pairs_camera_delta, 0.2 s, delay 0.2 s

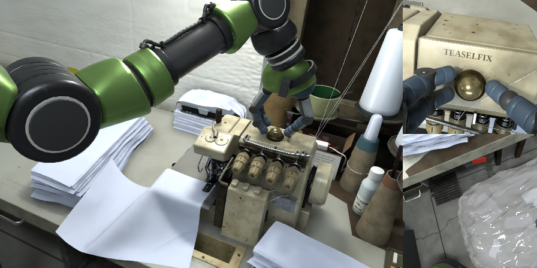R 130 292 318, 22 44 87, 76 48 -44, 126, tips 0 -75 146, 12 74 147, -12 74 147. L 149 -14 665, -2 73 69, 92 28 -27, 29, tips 0 24 146, 12 -22 146, -12 -22 146. Camera 569, 3 -85 -53

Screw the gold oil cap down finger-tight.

R: position x=+0 y=+0 z=+0 rotation rx=+0.1 ry=+0.0 rz=+0.0 | L: position x=+0 y=+3 z=+0 rotation rx=-9.3 ry=-34.8 rz=-25.6 grip=-7 thumb thumb_x=+0 thumb_y=-5 thumb_z=+0 index index_x=+0 index_y=+4 index_z=+0 middle middle_x=+0 middle_y=+5 middle_z=+0
